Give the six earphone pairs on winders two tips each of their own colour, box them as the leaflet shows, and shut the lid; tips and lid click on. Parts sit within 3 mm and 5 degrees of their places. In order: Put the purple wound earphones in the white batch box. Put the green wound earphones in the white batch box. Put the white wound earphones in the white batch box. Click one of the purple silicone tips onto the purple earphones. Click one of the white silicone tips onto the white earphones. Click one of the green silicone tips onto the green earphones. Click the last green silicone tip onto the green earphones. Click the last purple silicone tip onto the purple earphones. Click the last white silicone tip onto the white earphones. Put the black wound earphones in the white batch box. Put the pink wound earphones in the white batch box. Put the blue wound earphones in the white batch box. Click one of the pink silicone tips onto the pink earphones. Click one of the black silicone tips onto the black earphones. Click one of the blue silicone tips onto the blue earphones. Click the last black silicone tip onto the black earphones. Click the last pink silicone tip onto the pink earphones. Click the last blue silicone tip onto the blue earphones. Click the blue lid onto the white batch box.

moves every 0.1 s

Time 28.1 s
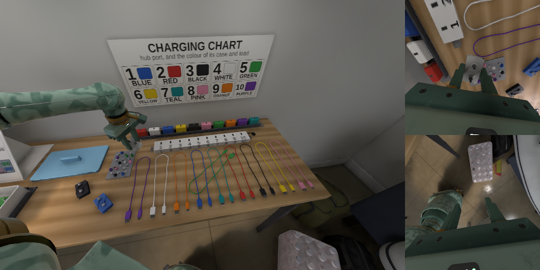C545 R619587236500600500594500466056e621547165 L428608343500600500466500406035e378539293

B488548563
B487550567
B487550568
B487551569
B488549566
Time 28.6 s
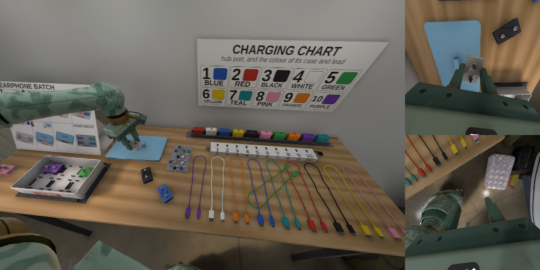C545 R619587236500600500594500466056e622547165 L429608343500600500466500406035e378539293

B489545561
B490541555
B491535547
B493528538
B495521528
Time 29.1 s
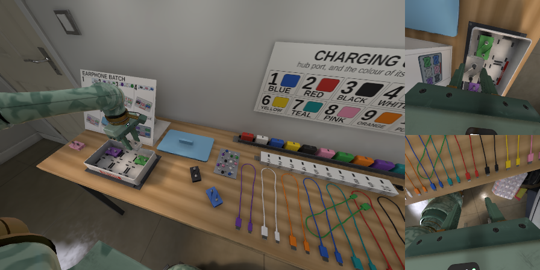C545 R619587236500600500594500466056e622547165 L429608343501600500466500406035e379539294

B498513516
hold
L502499500500500501500
hold
hold
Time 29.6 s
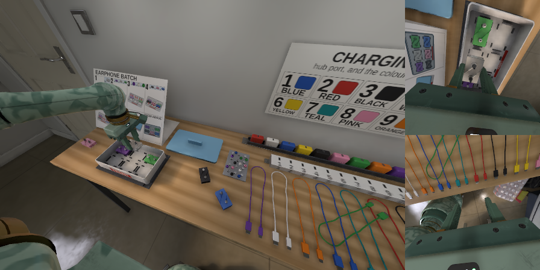C545 R619587236500600500594500466056e621547165 L429608343500600500466500406035e378539294

hold
hold
L499510497
L497521495
L497523497
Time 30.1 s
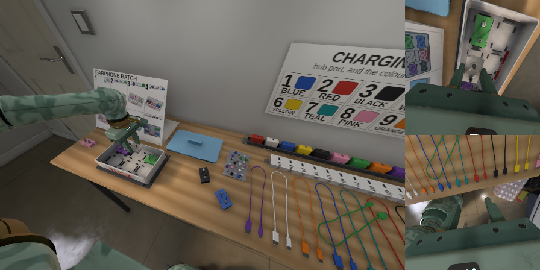C545 R619587236500600500594500466056e622547165 L428612342500600499466499406035e378540294

L499520499
L500516499
L500512499
L500508500
L500506500
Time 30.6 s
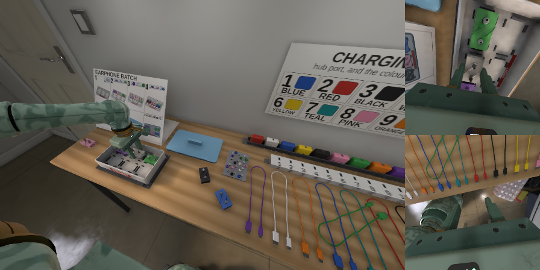C545 R619587236500600500594500466056e622547165 L428621342500600500466500406035e379542295

L500504500
L500502500
L500501499
hold
hold
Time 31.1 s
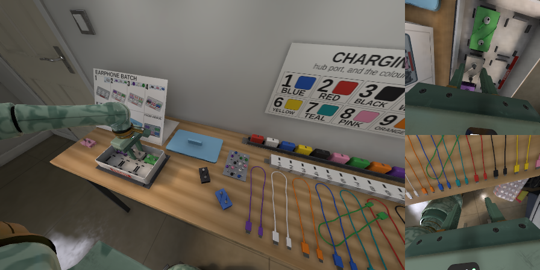C545 R619587236500600500594500466056e622547165 L428622342500600500466500406035e379542295

hold
hold
L499499500
L498499500
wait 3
L499500500500500500510
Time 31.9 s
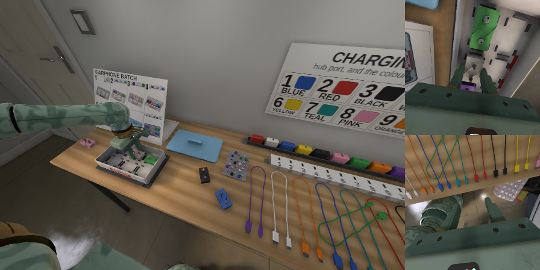C545 R619587236500600500594500466056e622547165 L428622342500600500466500406035e379542295

L499500500500500500505
hold
hold
L500495499
L500486499
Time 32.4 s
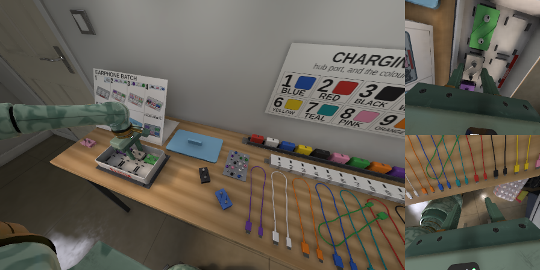C545 R619587236500600500594500466056e622547165 L427622342500600500466500406040e379542295

L504475500500498500500
L511467500500495500500
L524470500500490500500
L539482500500486500500e519488523
L548493500500483500482e527487530
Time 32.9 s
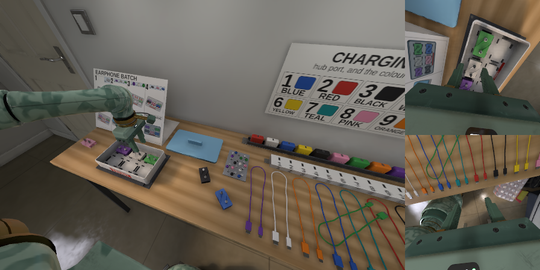C545 R619587236500600500594500466056e622547165 L438608342500600500480500402040e383538299

L551497500500482500500
L551499500500483500500
L551500500500482499500
L551500499500482499500
L551500499500483499500
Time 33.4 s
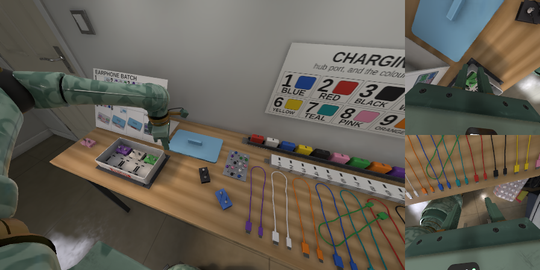C545 R619587236500600500594500466056e622547165 L466607342499600500514500401022e403533315

L551500500500483499500
L551499500500482499500e547491517
L551499499500482499500
L550499499501482499500
L551500500501483499500
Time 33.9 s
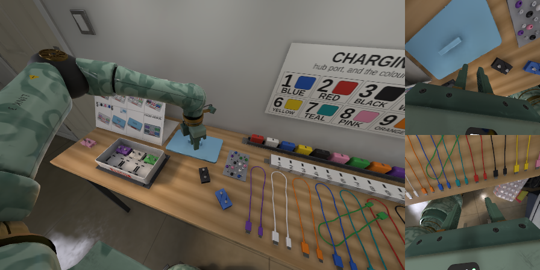C545 R619587236500600500594500466056e622547165 L494608342500600500547500412022e429529324

L551500500500483499500
L551500500500482499500
L550500500501482500500
L549503500501483500500
L547509500500483499500
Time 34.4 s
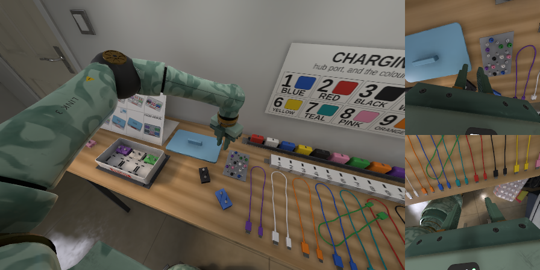C545 R619587236500600500594500466056e622547165 L523608342499600500573501432022e458530323

L537514500500485499500
L521517501501490499500
L508514501501494499500
hold
hold
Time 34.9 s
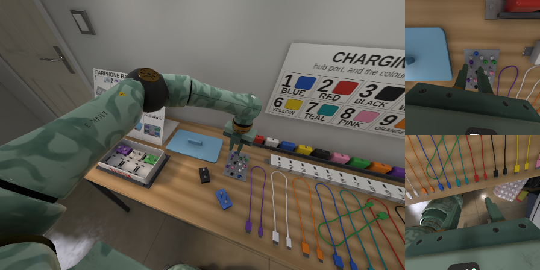C545 R619587236500600500594500466056e622547165 L534615342499600499584500446022e470537320

hold
hold
hold
L499506500500500500496e501500499
L498513500
L498514500
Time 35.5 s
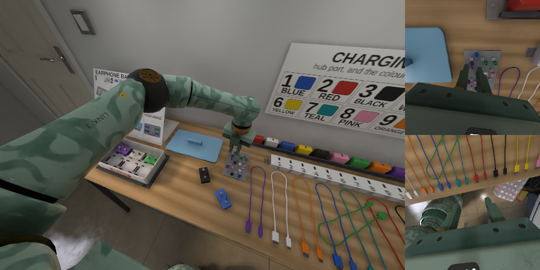C545 R619587236500600500594500466056e622547165 L533618342500600500584500446018e470537320

L498512500
L499511500
L500510500
L500507499
L499504500
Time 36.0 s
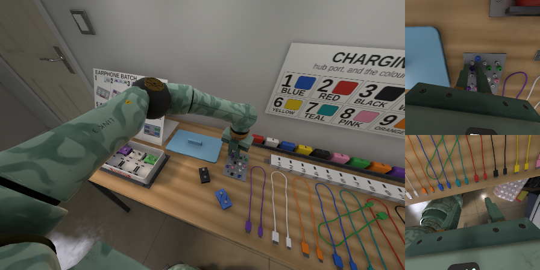C545 R619587236500600500594500466056e622547165 L533624342500600500584500446018e471541320

L499502500
hold
hold
hold
L500499500500500500489
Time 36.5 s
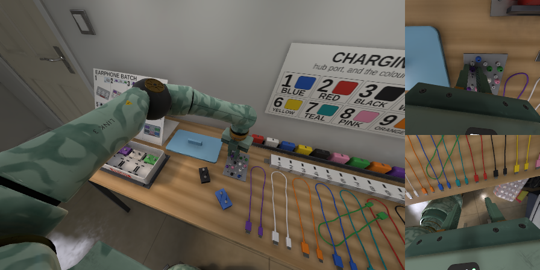C545 R619587236500600500594500466056e622547165 L533625342500600500584500446017e471542320

hold
hold
hold
L499494499
L499484500500500500497
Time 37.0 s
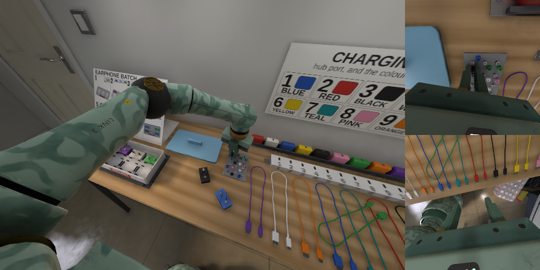C545 R619587236500600500594500466056e622547165 L533623342500600500584500446009e470541320

L494473500
L484464500
L470466501
L456478501e456475507
L447489502500499500500e449480505
